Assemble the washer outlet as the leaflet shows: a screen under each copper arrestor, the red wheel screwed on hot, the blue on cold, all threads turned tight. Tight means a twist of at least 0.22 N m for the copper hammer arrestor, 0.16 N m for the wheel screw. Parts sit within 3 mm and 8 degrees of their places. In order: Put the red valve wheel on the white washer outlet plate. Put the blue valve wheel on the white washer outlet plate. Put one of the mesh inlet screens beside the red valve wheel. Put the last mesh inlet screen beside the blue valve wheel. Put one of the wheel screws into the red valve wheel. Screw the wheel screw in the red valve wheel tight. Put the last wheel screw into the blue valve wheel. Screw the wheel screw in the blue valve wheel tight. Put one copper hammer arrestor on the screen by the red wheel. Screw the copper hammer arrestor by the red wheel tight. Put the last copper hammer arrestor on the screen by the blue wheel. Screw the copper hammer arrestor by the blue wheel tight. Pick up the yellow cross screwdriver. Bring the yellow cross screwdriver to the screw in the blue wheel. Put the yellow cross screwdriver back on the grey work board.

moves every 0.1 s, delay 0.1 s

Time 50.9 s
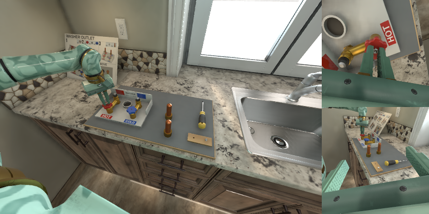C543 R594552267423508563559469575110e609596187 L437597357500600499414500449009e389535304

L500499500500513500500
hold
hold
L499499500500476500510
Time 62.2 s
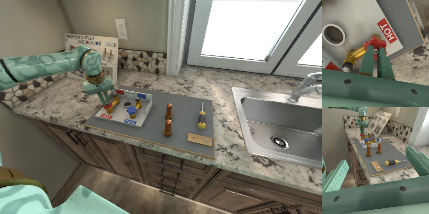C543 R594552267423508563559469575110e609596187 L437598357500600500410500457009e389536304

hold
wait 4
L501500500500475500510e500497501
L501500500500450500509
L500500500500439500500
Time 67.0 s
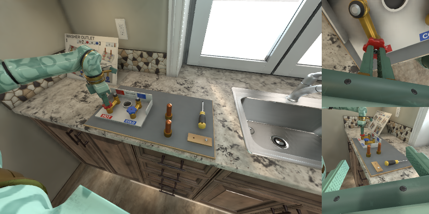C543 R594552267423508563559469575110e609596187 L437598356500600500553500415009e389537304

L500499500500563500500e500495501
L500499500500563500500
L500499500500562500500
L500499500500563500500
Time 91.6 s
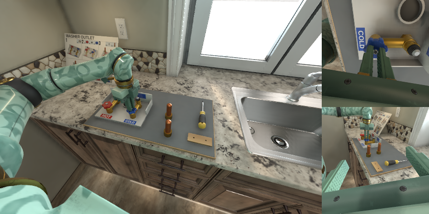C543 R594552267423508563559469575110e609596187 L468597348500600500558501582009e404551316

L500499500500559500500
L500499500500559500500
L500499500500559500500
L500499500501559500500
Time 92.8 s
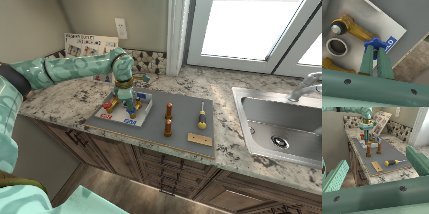C543 R594552267423508563559469575110e609596187 L468597347500600500498500400009e403541316

L500498500500559500500
L500498501500560501500
L500498501501560501500
L500498501501559500500
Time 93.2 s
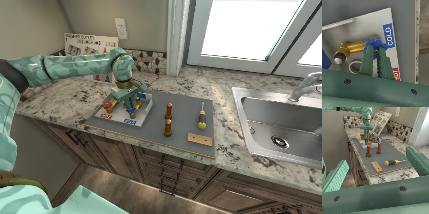C543 R594551267423508563559469575110e609596187 L468597347499600499424499435009e404538316

L500498501500555500500
L500498501500536500500
hold
hold
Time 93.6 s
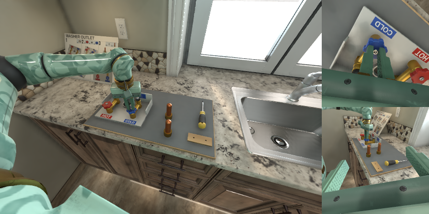C543 R594552267423508563559469575110e609596187 L468597347500600499400500493009e404536316

hold
L500498501501475500510
L500498501501450500509
L500499500500437500500
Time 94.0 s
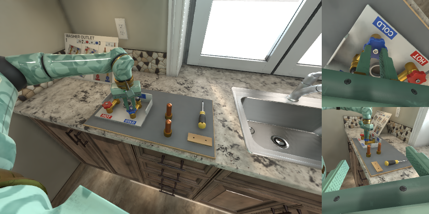C543 R594552267423508563559469575110e609596187 L468597348500600500404500472019e404536316

L500500499500437499500
L500500499500437499500
L499500499500437499500
L499500499500437500500
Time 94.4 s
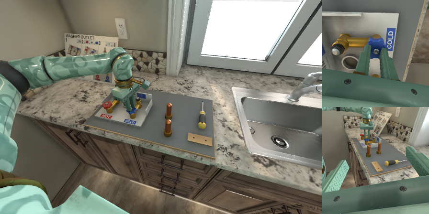C543 R594552267423508563559469575110e609596187 L468597348500600500463500407018e403539316

L500500500500437500500
L500500500500437500500
L500500499500437499500
L500500499500437499500
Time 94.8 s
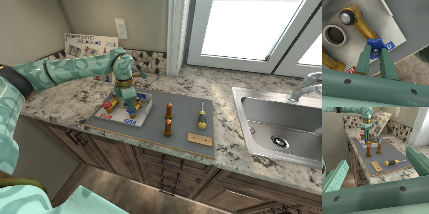C543 R594552267423508563559469575110e609596187 L468597348500600500550500413018e403542316

L500499500500437500500
L500499500500438500500
L500500499500438500500
L499500499500438500500
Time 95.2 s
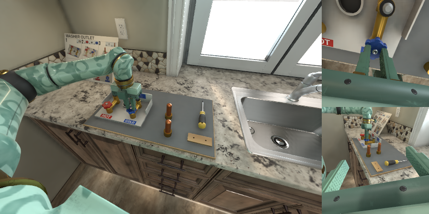C543 R594552267423508563559469575110e609596187 L468597348500600500599500485018e404546316

L499500499500437500500
L500500500500437500500
L500500500500437500500e501506500
L500500500500438499500
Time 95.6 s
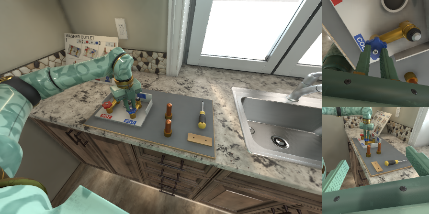C543 R594552267423508563559469575110e609596187 L468597348500600500573500568018e404550316

L500500499500438500500
L500500499500437500500
L500499499500442500500
L500499500500462500500
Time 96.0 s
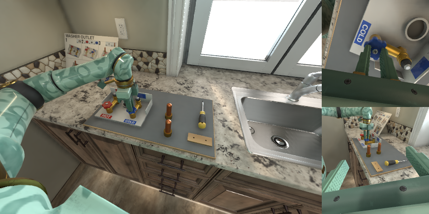C543 R594551267423508563559469575110e609596187 L468597348500600500493500600018e405553316

L500500500500485500500
hold
hold
L500499500500525500481
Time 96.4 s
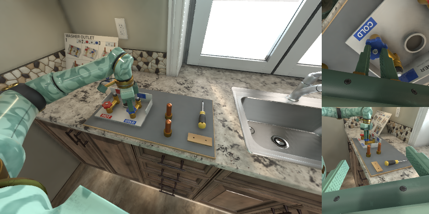C543 R594551267423508563559469575110e609596187 L468597348500600500470500596018e405555315

L500499500500550500500
L499499500500562500500
L499499500500563500500
L499499500500563500500
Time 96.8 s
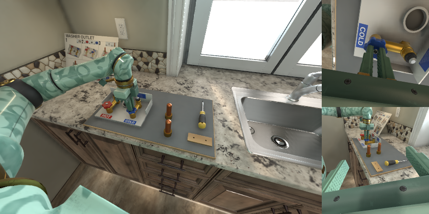C543 R594551267423508563559469575110e609596187 L468597348500600500537500593009e404552316

L500499500501562500500
L500499500501562500500
L500499500501563500500
L500499501500563500500
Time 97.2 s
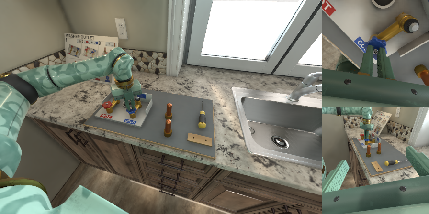C543 R594551267423508563559469575110e609596187 L468597347500600500596500529009e404548316

L500499501500562501500
L500499501501562500500
L500499501501563500500
L500499501501563500500
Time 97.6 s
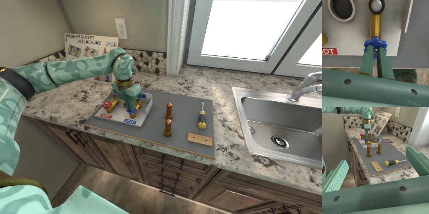C543 R594551267423508563559469575110e609596187 L468597347500600500583500444009e404544316

L500499501501563500500
L500499501500562500500
L500498501500563500500
L500498501501563500500
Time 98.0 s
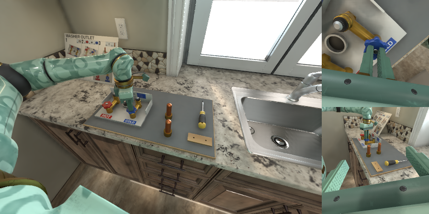C543 R594551267423508563559469575110e609596187 L468597347500600499507499400009e403541316

L500498500501562500500
L500498500501562501500
L500498500501563501500
L500498500500562500500
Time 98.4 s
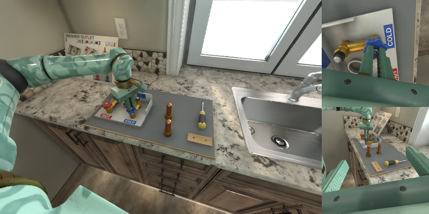C543 R594551267423508563559469575110e609596187 L468597347500600500426500433009e403538316

L500498500500558500500
L500498500500538501500
hold
L500498500500503500500
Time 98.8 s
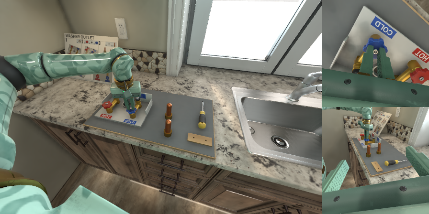C543 R594551267423508563559469575110e609596187 L468597347500600500400500493009e403536316

hold
hold
L500498500501474500510
L500498500500449500508
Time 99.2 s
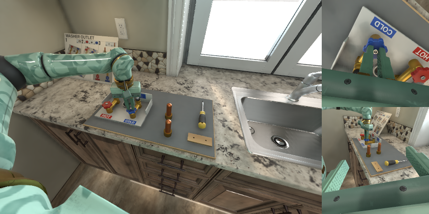C543 R594551267423508563559469575110e609596187 L468597347500600500400500491009e404536316

L500499500500438499500
L500500500500438499500
L499500499500438500500
L500500499500437500500
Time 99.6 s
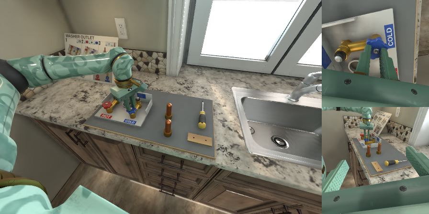C543 R594551267423508563559469575110e609596187 L468597348500600500443500418017e403538316

L500500499500437499500
L500500500500437499500
L499500499500438500500
L500500499500438500500
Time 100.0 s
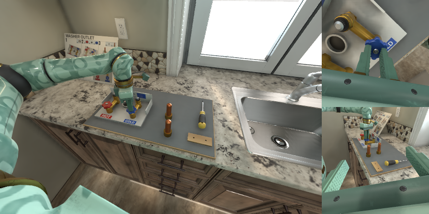C543 R594551267423508563559469575110e609596187 L468597348500600500529500404017e403541316

L500500499500437500500
L500499500500437500500
L500499500500437499500
L500500500500438499500e499504499
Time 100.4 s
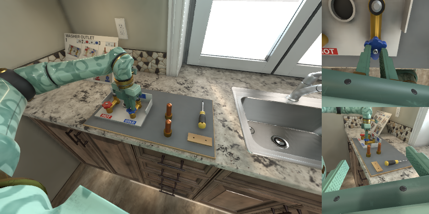C543 R594551267423508563559469575110e609596187 L468597348500600500593500463017e404545316

L499500500500437500500
L500499500500437500500
L500500499500437500500
L500500499500438500500
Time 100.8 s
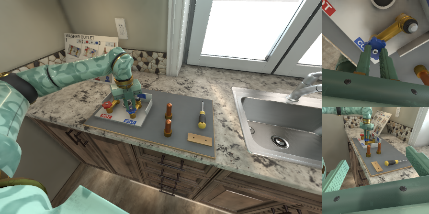C543 R594551267423508563559469575110e609596187 L468597348500600500587500550017e404547316

L500500499500438500500
L500500499500438500500
L500500500500437499500
L500499500500441499500
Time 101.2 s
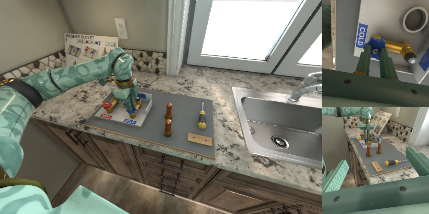C543 R594551267423508563559469575110e609596187 L468597348500600500515500599017e404551316

L499499500500463500500
L500500499500486500500
L500500499
hold
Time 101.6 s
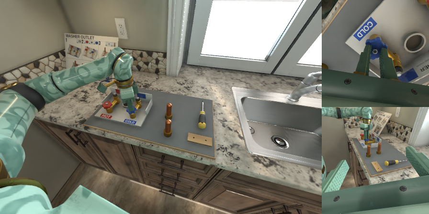C543 R594551267423508563559469575110e609596187 L468597348500600500470500596017e405554315

hold
hold
L500500500500525500482
L500500500500550500500
L500499500500562501500
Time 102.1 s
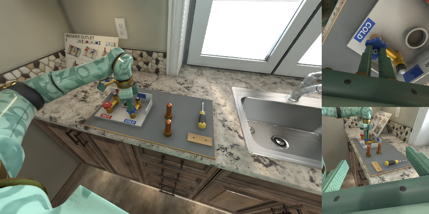C543 R594551267423508563559469575110e609596187 L468597348500600500494500600009e405554315

L500499500500562501500
L500499500500563500500
L500499500500562500500
L500499500501562500500
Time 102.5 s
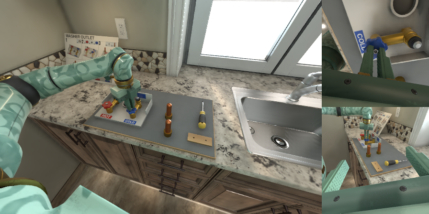C543 R594551267423508563559469575110e609596187 L468597348500600500574500568009e404549316

L500499500501563500500
L500499501501563500500
L500499501500562500500
L500499501500563500500
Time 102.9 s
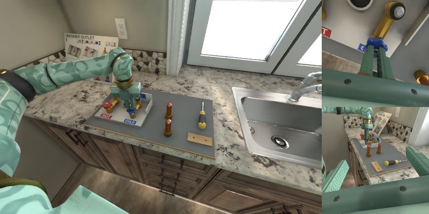C543 R594551267423508563559469575110e609596187 L468597348500600500599500484009e403545316

L500499501501563500500
L500499501501563500500
L500499501501562500500
L500499501501562501500
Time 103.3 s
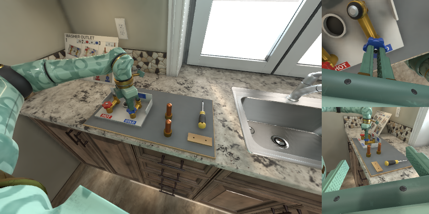C543 R594551267423508563559469575110e609596187 L468597348500600500549500413009e403542316

L500499501501562501500
L500499501501563500500
L500499501500563500500
L500499501500563500500
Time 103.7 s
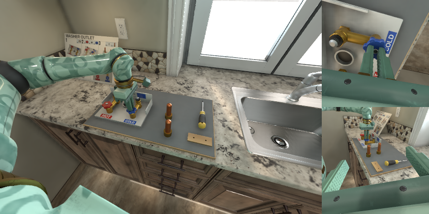C543 R594551267423508563559469575110e609596187 L468597348500600500463500407009e403539316

L500499501501563501500
L500499501501563501500
L500499501500558501500
L500499501500538500500
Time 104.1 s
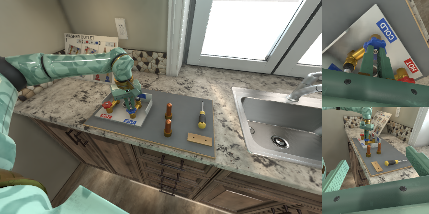C543 R594551267423508563559469575110e609596187 L468597348500600500405500470009e403536316

hold
hold
hold
L500499501500475500510
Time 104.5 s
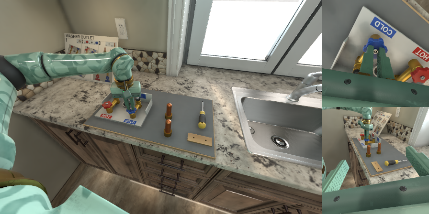C543 R594551267423508563559469575110e609596187 L468597348500600500400500493009e404535316

L500499501500450500509
L500499500500437499500
L500500499501437499500
L500500499500437500500
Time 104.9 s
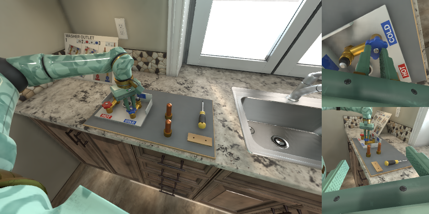C543 R594551267423508563559469575110e609596187 L468597348500600500426500432018e404537316

L500500499500437500500
L500500500500437500500
L499500500500438499500
L499499499500438499500
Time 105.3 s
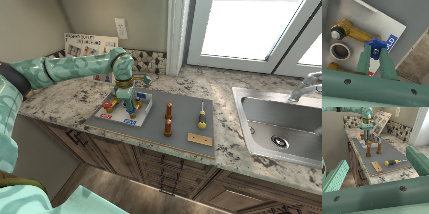C543 R594551267423508563559469575110e609596187 L468597348500600500507500400018e403540316

L500499499500437500500
L500500499500437500500
L500500500500437500500
L500500500500438499500
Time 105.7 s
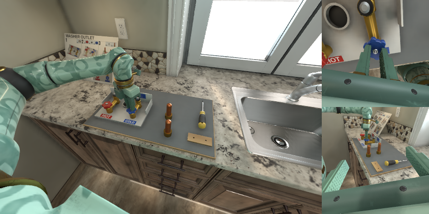C543 R594551267423508563559469575110e609596187 L468597348500600500583500444018e403544316

L500500500500438500500
L500500499500437500500
L500499499500437500500
L500499500500437500500e501504500
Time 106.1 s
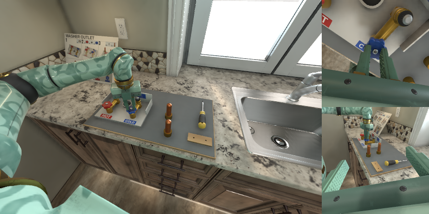C543 R594551267423508563559469575110e609596187 L468597348500600500596500529018e404547316

L500500500500438500500
L500500500500438500500
L500500499500437500500
L500499500500437500500
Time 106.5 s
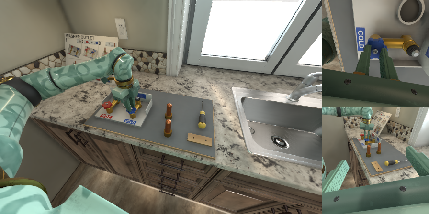C543 R594552267423508563559469575110e609596187 L468597348500600500537500593018e404550316

L500499499500442500500
L499500499500462500500
hold
L500500500
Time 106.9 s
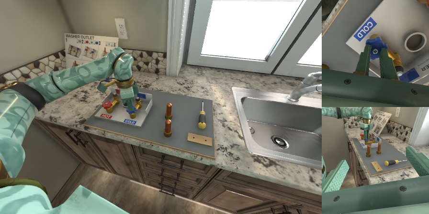C543 R594552267423508563559469575110e609596187 L468597348500600500471500596018e405554316

hold
L500500500500504500482
L500500500500522500500
L499499500500541500500
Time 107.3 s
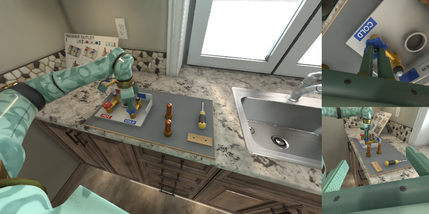C543 R594552267423508563559469575110e609596187 L468597348500600500475500597009e405554316

L499499500500553500500
L500499500500554500500
L500499500501555500500
L500499500501554500500
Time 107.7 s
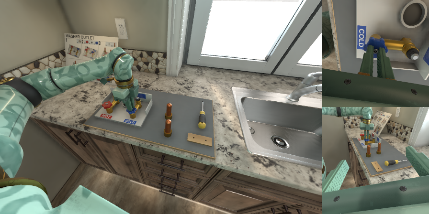C543 R594552267423508563559469575110e609596187 L468597348500600499547501588009e404551316

L500499500500555500500
L500499500500555500500
L500499501500554500500
L500499501501555500500
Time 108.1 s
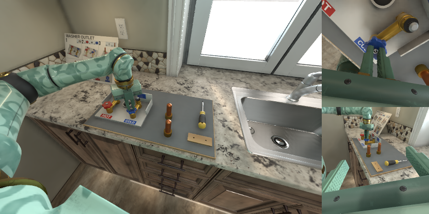C543 R594552267423508563559469575110e609596187 L468597347500600499596500529009e404547316

L500499501501555500500
L500499501501555500500
L500499501501554500500
L500499501501554500500
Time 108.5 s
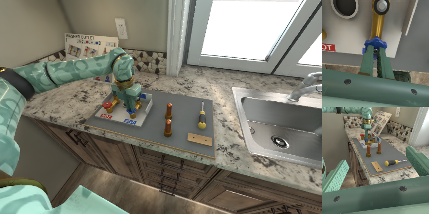C543 R594552267423508563559469575110e609596187 L468597348500600500588500453009e403544316

L500499501500555500500
L500499501500555501500
L500499501501555500500
L501499501501554500500
